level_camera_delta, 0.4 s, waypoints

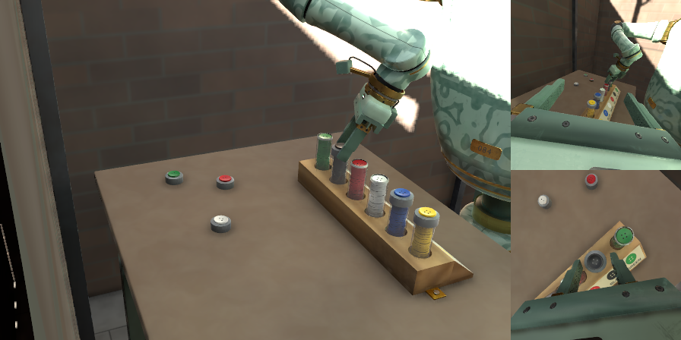R 181 442 944, -44 90 6, 13 0 99, 52. L 382 293 604, -72 7 69, 69 10 72, 110. Base. Camera 562, 1 46 89, 100 -2 0

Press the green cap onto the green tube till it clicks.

R500483500500500500500 L500500500 B500500500
